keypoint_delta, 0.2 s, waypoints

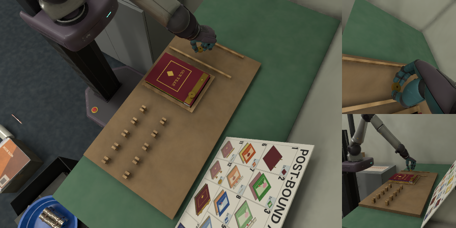R 93 630 506, -1 100 0, 90 1 44, 16, tips 15 30 124, 24 60 125, 6 61 125, -10 42 56, -22 41 51. Base. Camera 702, -4 94 34, 100 4 0

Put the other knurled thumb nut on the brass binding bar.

R504495453522500498481499502t501516495i498493498m500492496r500500500l500500500 B500500500
